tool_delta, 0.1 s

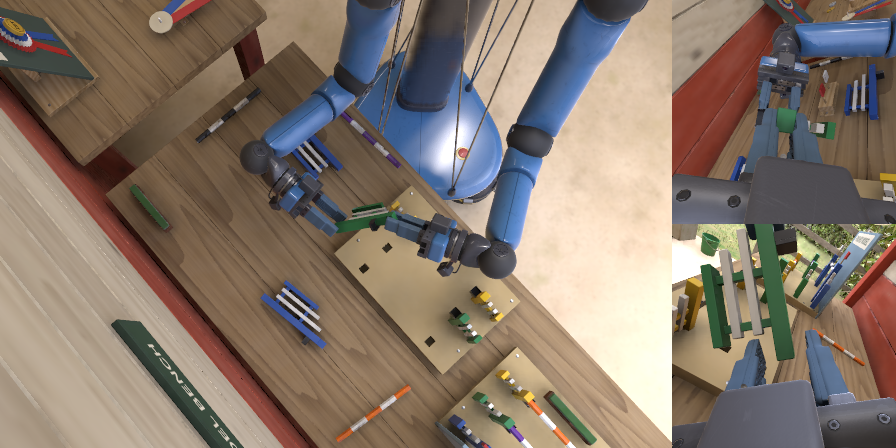R 4 1339 250, 77 15 -62, -41 -63 -66, 40. L 123 1270 241, -90 18 39, 41 63 66, 15. Base. Camera 1506, 0 98 18, 100 0 0

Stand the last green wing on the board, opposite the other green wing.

R500500484 L501500500500500500485 B500500500
